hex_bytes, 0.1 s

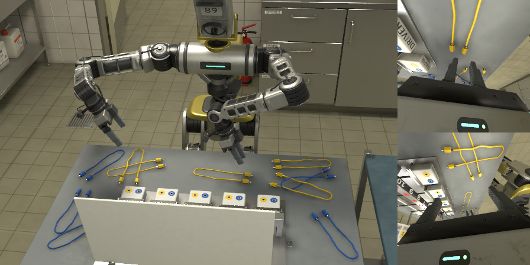R -323 1037 1504, 47 88 1, -3 0 100, 110. L 117 1157 1489, 42 90 -12, 28 0 96, 28. Base. Camera 1240, -2 57 82, 100 4 0

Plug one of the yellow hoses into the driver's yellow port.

8008008008008008000008147F8849800800800BF8800800800
